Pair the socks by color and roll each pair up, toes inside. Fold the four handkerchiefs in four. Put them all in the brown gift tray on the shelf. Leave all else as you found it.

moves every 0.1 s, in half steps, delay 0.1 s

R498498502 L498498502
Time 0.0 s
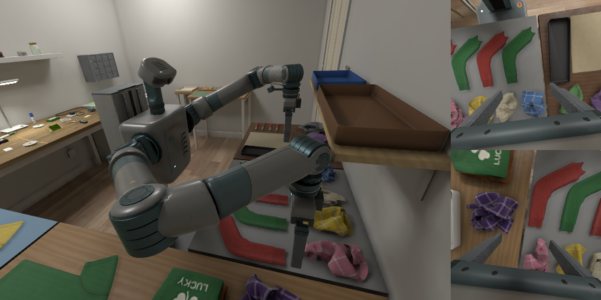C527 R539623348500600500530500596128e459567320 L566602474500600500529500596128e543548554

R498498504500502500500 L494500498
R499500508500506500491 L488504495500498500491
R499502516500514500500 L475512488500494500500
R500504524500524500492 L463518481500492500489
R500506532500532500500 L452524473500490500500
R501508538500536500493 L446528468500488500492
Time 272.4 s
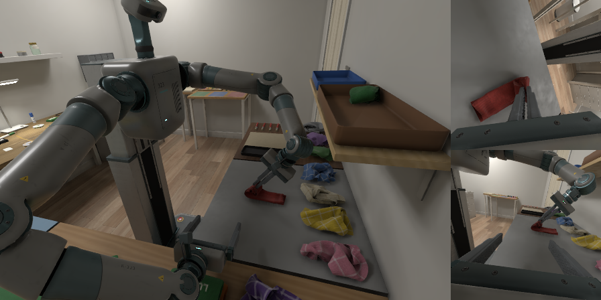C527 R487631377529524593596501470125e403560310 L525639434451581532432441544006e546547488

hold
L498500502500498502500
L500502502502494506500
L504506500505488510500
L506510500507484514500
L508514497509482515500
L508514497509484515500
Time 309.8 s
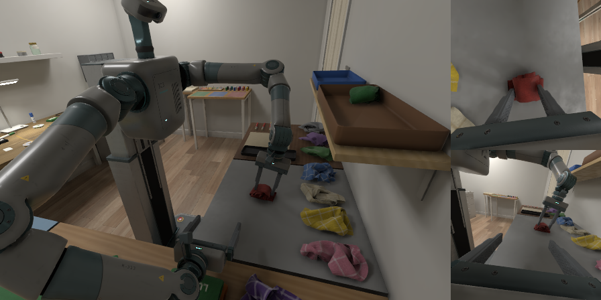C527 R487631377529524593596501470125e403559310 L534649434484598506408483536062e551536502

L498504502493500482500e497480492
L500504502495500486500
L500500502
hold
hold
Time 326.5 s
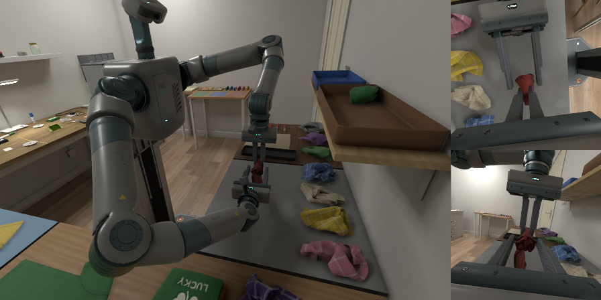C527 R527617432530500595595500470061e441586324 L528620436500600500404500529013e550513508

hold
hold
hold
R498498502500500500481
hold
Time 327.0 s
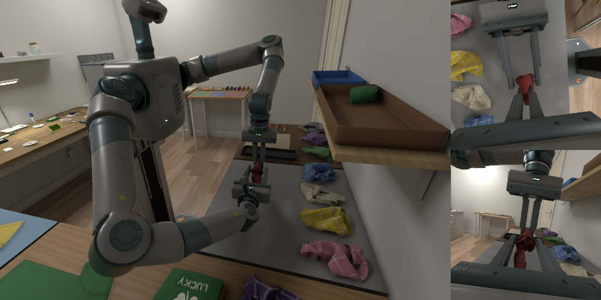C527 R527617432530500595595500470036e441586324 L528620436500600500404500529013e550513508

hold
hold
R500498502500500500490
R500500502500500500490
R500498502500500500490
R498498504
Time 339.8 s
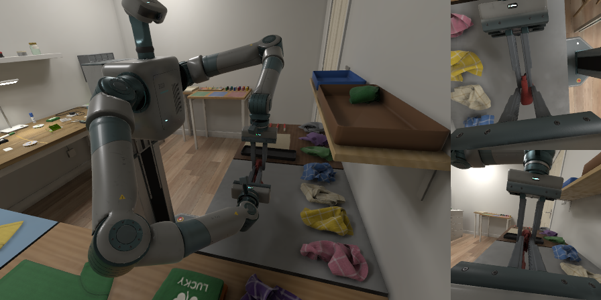C527 R527617432530500595595500470012e441586324 L528620436500600500404500529030e550513508

L500474506e496480504
L501454508500500500517
L501436510
L499426510500500500506
L499436510
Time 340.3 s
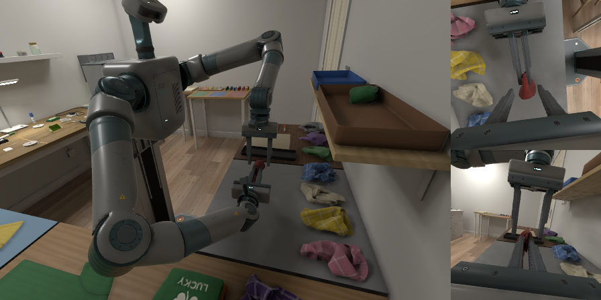C527 R527617432530500595595500470012e441586324 L529612437500600500404500529070e548505511

L499452508
L500474506
hold
hold
hold
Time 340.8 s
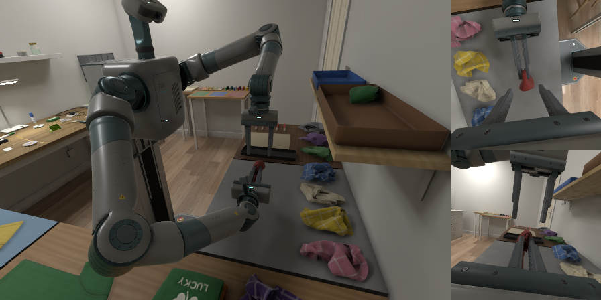C527 R527617432530500595595500470012e441586324 L529604438500600501404500529070e548502513

hold
R498498502502498506500
R500498502505498514500
R500498502510500529500
R498498502513500541500
R496498502516500553500e518480495
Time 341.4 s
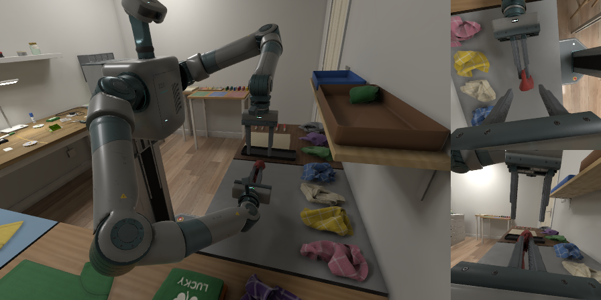C527 R527617432530500596595512471012e442585324 L529604438500600501404500529070e548502513

R498498502518500557500
R498498502518500559500
R500500502518500559500 L498498502
R498498502518500559500e522476496
R498498502518500559500
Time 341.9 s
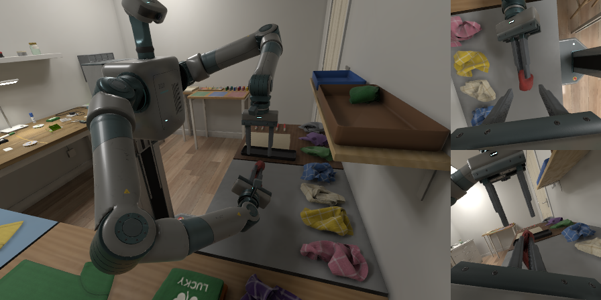C527 R527617432530500596580555475012e445581322 L529604438500600501404500529070e548502513

R498498502518500559500
R498498502518500559500
R500498502518500559500
R498498504518498559500
R500498504518498559500
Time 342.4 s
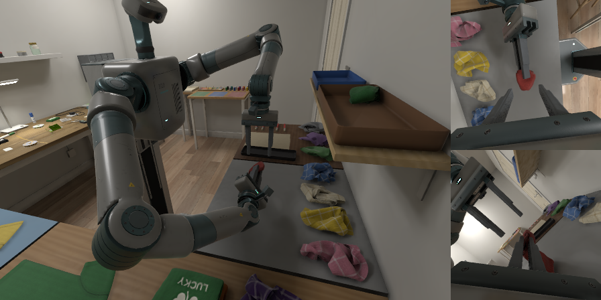C527 R527617432530500596551585484012e448577322 L529604438500600501404500529070e548502513

R498498504518500559500
R498498502518500561500e522478500
R498498502518500561500
R500498502518500559500
R498500502518500559500
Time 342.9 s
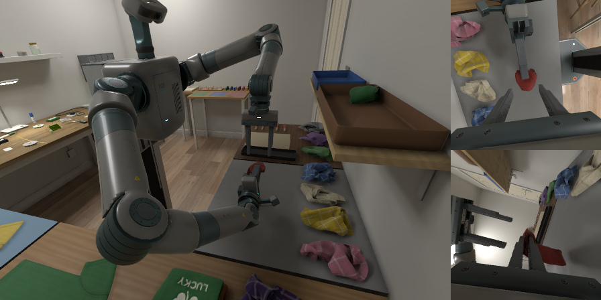C527 R527617432529499596507600499012e452573322 L529604438500600501404500529070e548502513

R498498502518500559500
R498498502518500559500e524476502
R498498502518498559500
R498498502518498559500
R500498502516498559500
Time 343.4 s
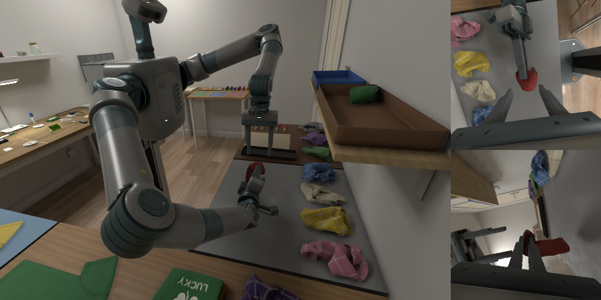C527 R527617432529499596462592512012e456568322 L529604438500600501404500529070e548502513

R498498502516500559500
R498498502516500559500
R498498502518500559500
R498498504518500559500e527480508
R500498504518500559500
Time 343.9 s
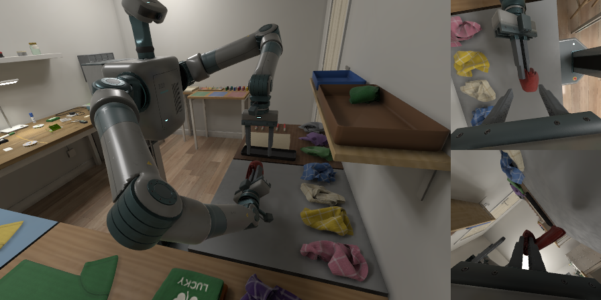C527 R527617432529499596423559524012e460563322 L529604438500600501404500529070e548502513

R498498504518500557500
R498498502516500553500
R498498502513500541500
R498498502508500529500
hold
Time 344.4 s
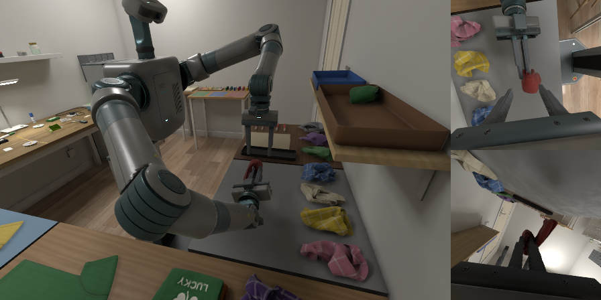C527 R527617432529499596407522529012e464560323 L529604438500600501404500529070e548502513

hold
hold
hold
hold
hold
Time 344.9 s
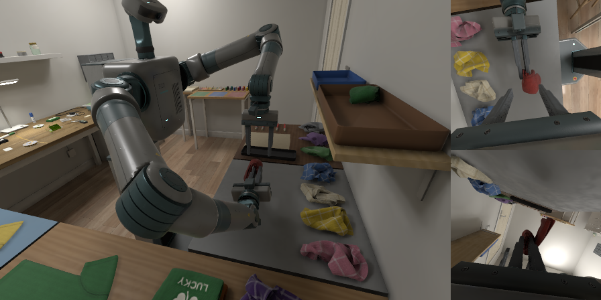C527 R527617432530500596406518529012e464559323 L529604438500600501404500529070e548502513

hold
hold
hold
hold
hold
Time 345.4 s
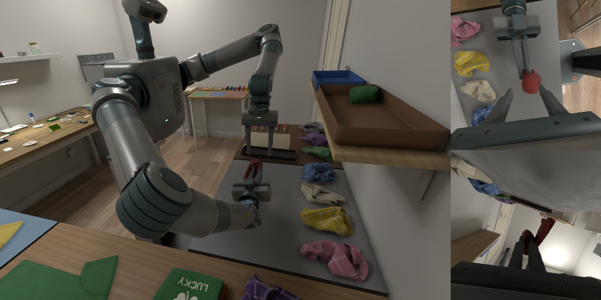C527 R527617432529500596406518529012e464559323 L529604438500600501404500529070e548502513

hold
hold
hold
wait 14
R500498502502500504500 L494506502500500500506
R500498502503500508500 L490514505500500500518
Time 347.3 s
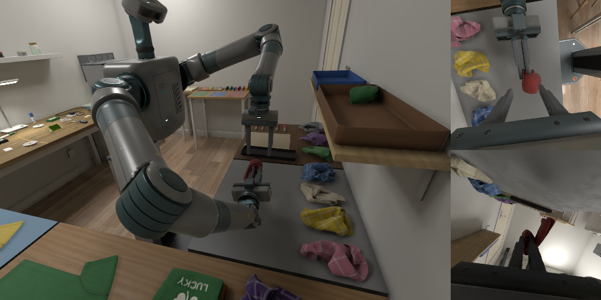C527 R527617432530500596406518529012e464559323 L529604438500600501404500529070e548502513

R498498502503500514500 L484528505
R498498502505500518500 L482540507
R498498502505498518500e502502502 L484552507
R498498502505498516500 L488558505498500500493
R498498502503500514500 L494560502e507536483
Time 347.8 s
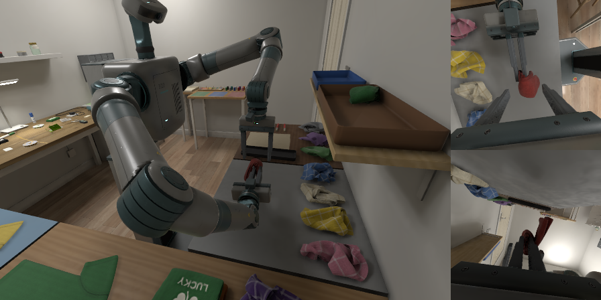C527 R527617432529500596405506529012e464559323 L526612439500600501404500529088e549508510

R498498502503500510500 L498552500500500500479e505532482
R498498502503500508500 L502538500
L502522500500500500482
L504510502
L506502502498500500490
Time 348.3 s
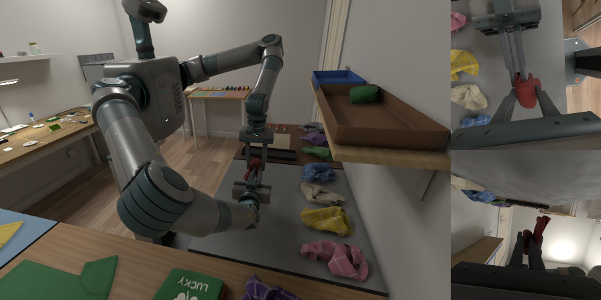C527 R527617432529500596404500529012e464559323 L526621438500600501404499529047e550512508

L506500500500500500490
L506498500500500500492
hold
hold
hold
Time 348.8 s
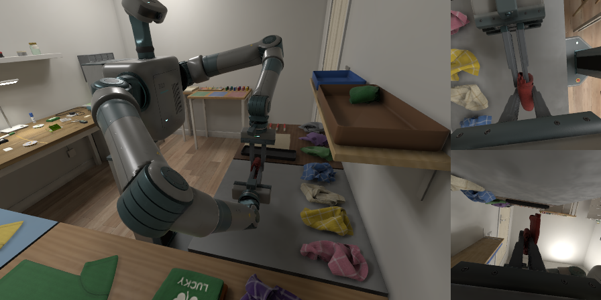C527 R527617432529500596404500529012e464559323 L527622438499600501404499529029e550513508

L498498502500500500496
L500498502
hold
hold
hold
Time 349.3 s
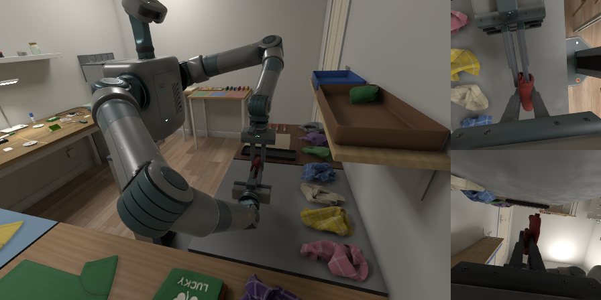C527 R527617432529500596404500529012e464559323 L528622438499600501404499529025e550513508

hold
hold
hold
hold
hold
